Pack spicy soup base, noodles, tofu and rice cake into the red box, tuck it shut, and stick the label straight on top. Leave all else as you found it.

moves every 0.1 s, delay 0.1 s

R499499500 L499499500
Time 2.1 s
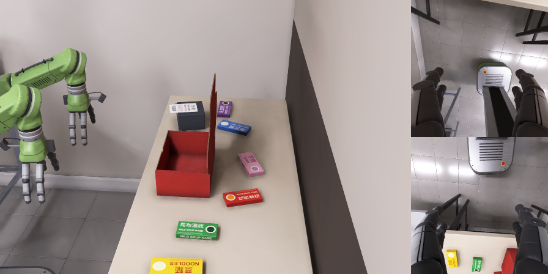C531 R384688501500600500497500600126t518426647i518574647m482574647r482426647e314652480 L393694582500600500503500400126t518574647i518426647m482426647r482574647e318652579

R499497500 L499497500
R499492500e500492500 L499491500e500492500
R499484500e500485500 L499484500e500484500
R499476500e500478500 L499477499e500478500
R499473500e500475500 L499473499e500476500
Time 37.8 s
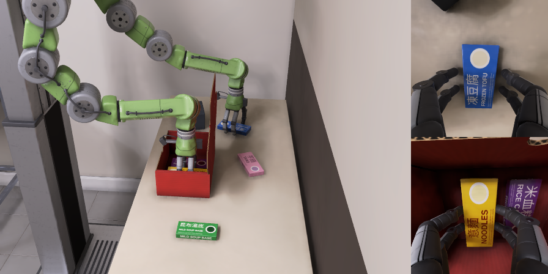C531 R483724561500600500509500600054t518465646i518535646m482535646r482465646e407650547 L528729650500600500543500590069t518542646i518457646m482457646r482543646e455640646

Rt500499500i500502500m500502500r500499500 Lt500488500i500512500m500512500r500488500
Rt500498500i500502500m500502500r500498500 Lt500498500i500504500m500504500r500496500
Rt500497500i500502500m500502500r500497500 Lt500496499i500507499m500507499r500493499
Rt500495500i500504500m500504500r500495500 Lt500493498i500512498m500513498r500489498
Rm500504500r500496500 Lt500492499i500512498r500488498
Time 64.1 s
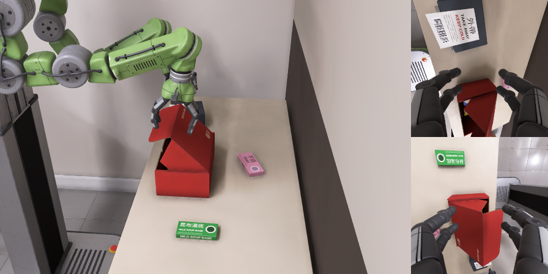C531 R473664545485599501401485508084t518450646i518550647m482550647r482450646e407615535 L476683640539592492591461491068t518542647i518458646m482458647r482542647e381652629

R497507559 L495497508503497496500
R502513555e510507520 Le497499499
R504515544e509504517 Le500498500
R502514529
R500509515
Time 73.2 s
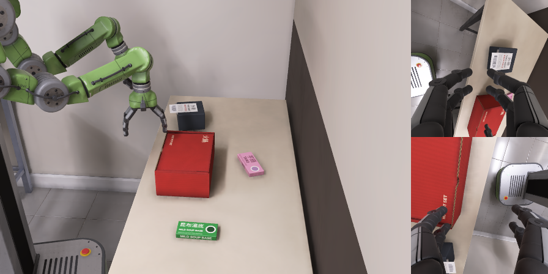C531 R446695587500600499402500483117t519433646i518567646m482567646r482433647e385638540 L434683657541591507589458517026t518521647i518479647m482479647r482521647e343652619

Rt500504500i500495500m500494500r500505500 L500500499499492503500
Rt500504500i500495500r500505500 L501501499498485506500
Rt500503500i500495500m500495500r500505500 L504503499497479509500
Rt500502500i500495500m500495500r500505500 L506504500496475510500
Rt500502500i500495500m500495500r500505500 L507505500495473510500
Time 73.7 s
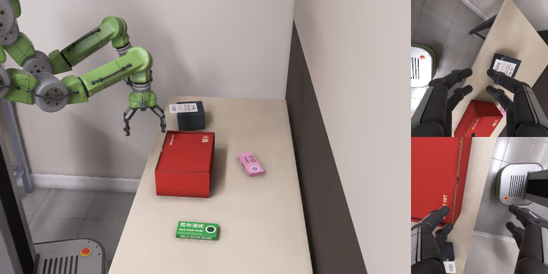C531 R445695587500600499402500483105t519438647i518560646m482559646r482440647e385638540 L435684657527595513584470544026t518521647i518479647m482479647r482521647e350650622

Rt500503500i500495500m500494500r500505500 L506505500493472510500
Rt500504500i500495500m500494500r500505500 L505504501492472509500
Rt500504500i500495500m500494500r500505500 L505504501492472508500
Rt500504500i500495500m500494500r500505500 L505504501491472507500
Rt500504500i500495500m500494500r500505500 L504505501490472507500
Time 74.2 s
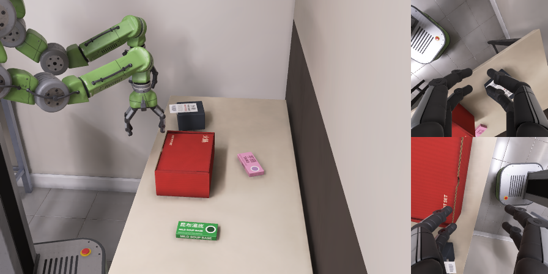C531 R445695587500600499402500483092t518444647i518552646m482550646r482448647e385638540 L438688657504600505550493586026t518521647i518479647m482479647r482521647e364644627

Rt500504500i500494500m500494500r500505500 L504505502489472506500
Rt500504500i500494500m500494500r500505500 L505505502489472504500
Rt500504500i500495500m500494500r500505500 L505505502488471502500
Rt500504500i500495500m500495500r500505500 L504505501488472501500
Rt500505500i500495500m500495500r500505500 L503504501488472500500
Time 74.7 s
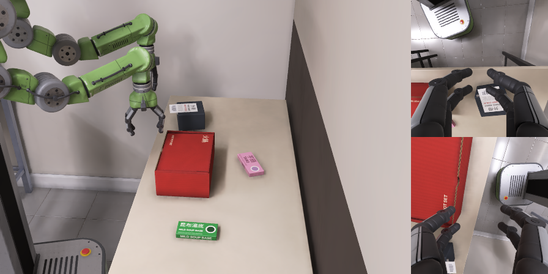C531 R445695587500600499402500483079t518450647i518545646m482542646r482454646e385638540 L441691658500599486505514599026t518521647i518479647m482479647r482521647e372638633

Rt500505500i500495500m500495500r500505500 L503505501488472499500
Rt500505500i500495500m500495500r500505500 L503505501488472498500
Rt500504500i500495500m500495500r500505500 L503505501489472497500
Rt500504500i500495500m500495500r500505500 L503505501490472495500
Rt500505500i500495500m500495500r500505500 L503506501490472494500
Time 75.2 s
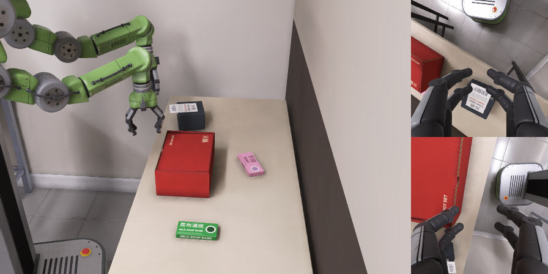C531 R445695587500600499402500483065t518457647i518538646m482536646r482461646e385638540 L443694659516594469458535584026t518521647i518479647m482479647r482521647e369639635

Rt500505500i500495500m500495500r500505500 L502506500490472493500
Rt500505500i500495500m500495500r500505500 L502505500491472492500
Rt500505500i500495500m500495500r500505500 L502505500492472491500
Rt500505500i500495500m500495500r500505500 L502506499493472490500
Rt500505500i500495500m500495500r500505500 L502506499494472489500
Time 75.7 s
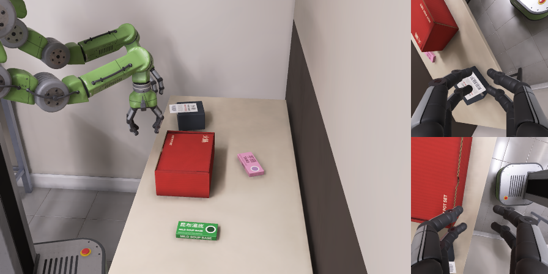C531 R445695587500600499402500483051t518464647i518531646m482529646r482468647e385638540 L446697659546584470430555546026t518521647i518479647m482479647r482521647e357644629

Rt500505500i500495500m500495500r500505500 L502506499495472489500
Rt500505500i500495500m500495500r500505500 L503506498496472488500
Rt500505500i500495500m500495500r500505500 L504506498498472488500
Rt500505500i500495500m500495500r500505500 L505507498499473488500
Rt500505500i500495500m500495500r500505500 L509510499499478490500
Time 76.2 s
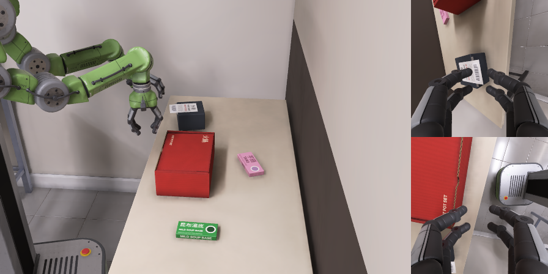C531 R445695587500600499402500483036t518472647i518524646m482522646r482475647e385638540 L449700660571570495430571505026t518521647i518479647m482479647r482521647e342647618

Rt500505500i500495500m500495500r500505500 L513513499500483492500
Rt500505500i500495500m500495500r500505500 L514513500501490495500
Rt500505500i500495500m500495500r500505500 L512511500501495497500
Rt500505500i500495500m500495500r500505500
Rt500505500i500495500m500495500r500505500 L501501499
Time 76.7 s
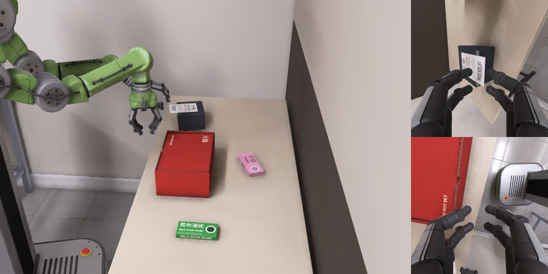C531 R446695587500600499402500483021t518480647i518517646m482515646r482482647e385638540 L455706660576564508436577493026t518521647i518479647m482479647r482521647e342649618

Rt500505500i500495500m500495500r500505500
Rt500505500i500495500m500497500r500505500 L499499499
Rt500505500i500496500r500505500
Rt500505500
Rt500502499i500496499m500496499r500504499 L500500500
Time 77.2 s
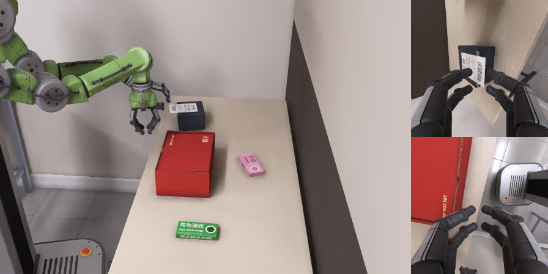C531 R445695587500600499402500483007t518487647i518511647m482510646r482489647e385638540 L455706660576564508436577493026t518521647i518479647m482479647r482521647e342649618

Rt500509496i500486494m500486494r500513494
Rt500502499i500497499m500497499r500503499
Rt500506498i500492496m500492496r500509496
Rt500505498
Rt500499501i500505502m500504501r500497501
Rt500498502m500504502 L501500499
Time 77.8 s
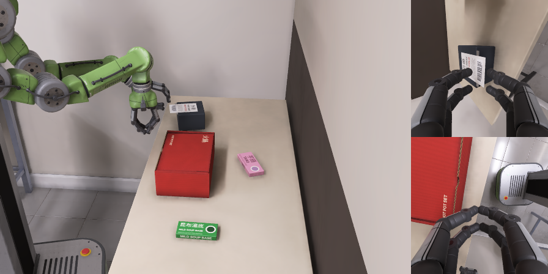C531 R445695587500600499402500483000t518492645i518505644m482506645r482494645e385638540 L455706660576564508436577493026t518521647i518479647m482479647r482521647e342649618

L503502499
Rr500498501 L505504499
L508507499500499500500
L509509498
L510509499
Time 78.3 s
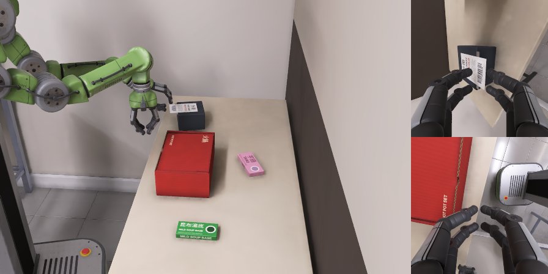C531 R445695587500600499402500483004t518490647i518510646m482509647r482490646e385638540 L458709660576564509436577492026t518521647i518479647m482479647r482521647e345650620

L509508500
L507505501
L503503500
hold
hold
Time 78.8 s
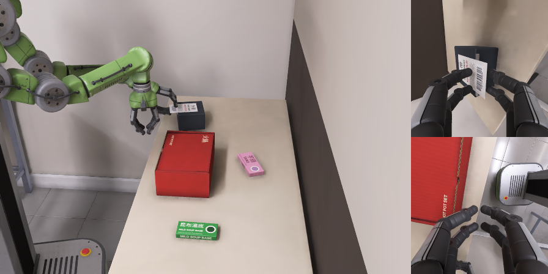C531 R445695587500600499402500483004t518490647i518510646m482509647r482490647e385638540 L462712661576564509436577492026t518521647i518479647m482479647r482521647e348651621

hold
L500499499
Lt500497500i500503500m500503500r500497500
Lt500495500i500505500m500506500r500495500
Lt500495500r500495500
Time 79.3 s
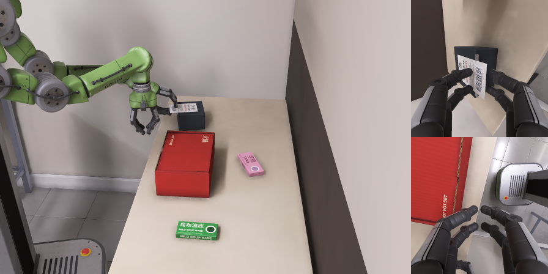C531 R445695587500600499402500483004t518490647i518510646m482509647r482490647e385638540 L462712660576564509436577492021t518518647i518481647m482481647r482519647e348651621

Lt500495500i500505500m500506500r500495500
Lt500495500i500505500m500506500r500495500
Lt500495500i500505500m500506500r500495500
Lt500495500i500505500m500506500r500495500
Lt500495500i500505500m500506500r500495500
